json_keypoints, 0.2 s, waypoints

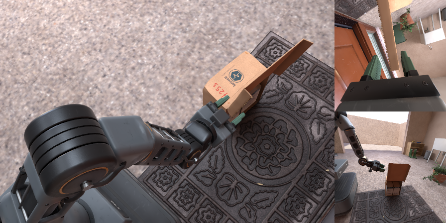R 565 -123 472, 91 -6 -42, 15 97 19, 50. Camera 307 -258 1235, 18 32 -93, 67 -73 -12
{"arm": {"points": [456.0, -115.8, 521.8, 559.7, -156.6, 465.3, 570.0, -88.9, 478.3]}}

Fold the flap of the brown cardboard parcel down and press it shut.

{"arm": {"points": [470.1, -115.3, 519.0, 573.7, -156.1, 462.3, 584.0, -88.4, 475.3]}}
